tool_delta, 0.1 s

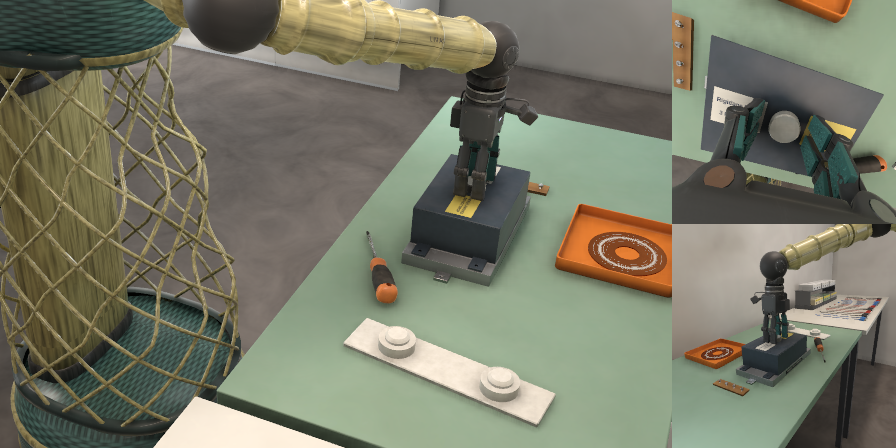R 256 772 1344, 1 100 0, -39 0 -92, 60. Camera 1701, 2 54 84, 100 -3 0

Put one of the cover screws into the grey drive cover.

R500500493500500500500
